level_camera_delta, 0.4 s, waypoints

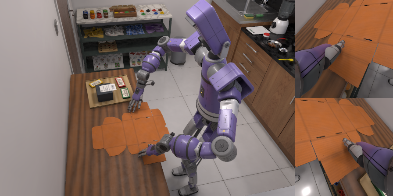R -16 1174 1221, 24 96 14, -64 26 -72, 29, tips 56 104 74, 26 141 100, 4 155 98, -18 145 98. L 83 1174 769, 26 97 -1, 89 -25 -39, 28, tips 56 -104 74, 26 -140 101, 5 -153 101, -17 -145 97. Base. Camera 2030, 2 67 74, 100 -2 0

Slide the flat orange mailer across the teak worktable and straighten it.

R504500500500500499499t500500500i500503497m500497505 L502501500500501498499t500501501i501497495m501500499r500500500 B500500500
